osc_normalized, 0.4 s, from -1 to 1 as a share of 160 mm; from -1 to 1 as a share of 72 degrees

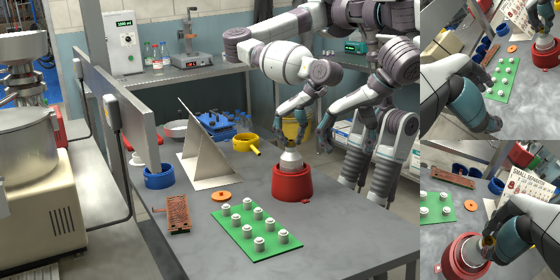R 505 180 204, 0 -1 -100, 73 -69 1, 20, tips 22 34 153, 35 73 155, 9 77 154. L 568 540 304, 1 0 -100, -65 76 -1, 69, tips 21 -13 153, 34 -102 155, 9 -103 155. Base. Camera 1266 1349 716, -35 -88 -34, -91 40 -9

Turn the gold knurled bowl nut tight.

[-0.005, 0.000, -0.006, 0.003, -0.001, 0.243, 0.60, -0.009, -0.051, 0.008, 0.006, 0.033, 0.008, 0.000, 0.028, 0.006, 0.000, 0.000, 0.000, 0.000, 0.000, 0.000, -0.17, 0.000, 0.000, 0.000, 0.000, 0.000, 0.000, 0.000, 0.000, 0.000, 0.000, 0.000, 0.000]
